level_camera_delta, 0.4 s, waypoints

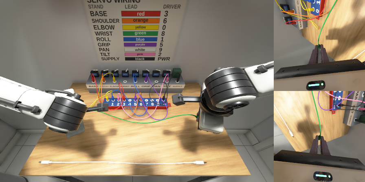R 241 379 230, 29 90 31, 26 -39 88, 10. L -259 386 261, -46 73 51, 28 66 -69, 11. Base. Head 0 46. Camera 1305, 0 72 70, 100 0 0

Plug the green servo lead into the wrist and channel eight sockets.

R495471542526522533490 L524470547531489460489 B500500500
